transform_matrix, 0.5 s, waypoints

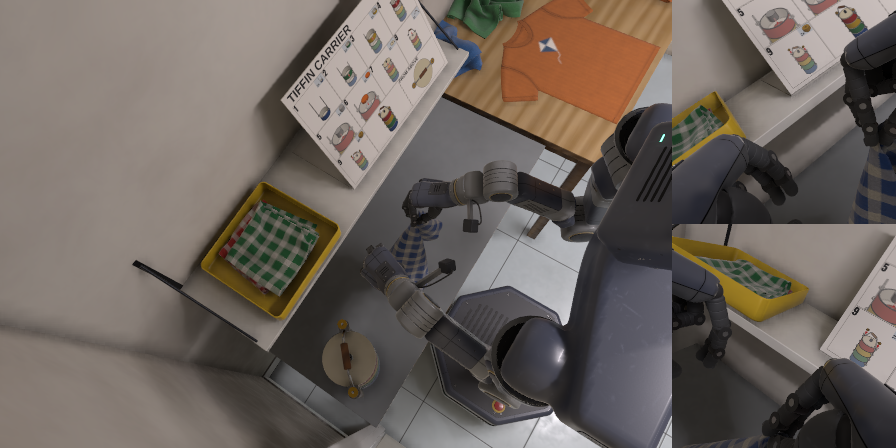R 403 10 368, 14 30 -94, 95 23 21, 0, tips 14 38 125, 25 46 124, 6 50 125, -10 43 56, -22 42 51. L 402 131 368, 15 -24 -96, -95 24 -21, 19, tips 15 -30 124, 24 -64 125, 6 -64 125, -10 -40 66, -21 -39 60. Base. Camera 206 372 1484, 29 -21 -93, -82 -56 -13
right matrix: -0.281 0.950 0.137 0.403 0.925 0.230 0.302 0.010 0.255 0.211 -0.944 0.368; gripper: 0.000; thumb: 0.014 0.038 0.125; index: 0.025 0.046 0.124; middle: 0.006 0.050 0.125; ring: -0.010 0.043 0.056; little: -0.022 0.042 0.051
left matrix: -0.283 -0.948 0.148 0.402 -0.940 0.244 -0.237 0.131 0.188 -0.206 -0.960 0.368; gripper: 0.019; thumb: 0.015 -0.030 0.124; index: 0.024 -0.064 0.125; middle: 0.006 -0.064 0.125; ring: -0.010 -0.040 0.066; little: -0.021 -0.039 0.060
base: 0.000 0.000 0.000

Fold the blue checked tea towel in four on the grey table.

right matrix: -0.281 0.950 0.137 0.403 0.925 0.230 0.302 0.011 0.255 0.211 -0.944 0.368; thumb: 0.018 0.061 0.115; index: 0.020 0.038 0.121; middle: 0.005 0.040 0.120; ring: -0.011 0.043 0.056
left matrix: -0.283 -0.948 0.147 0.402 -0.940 0.244 -0.237 0.132 0.188 -0.206 -0.960 0.370; gripper: 0.024; thumb: 0.015 -0.027 0.124; index: 0.024 -0.067 0.125; middle: 0.006 -0.066 0.125; ring: -0.010 -0.040 0.065; little: -0.021 -0.039 0.059
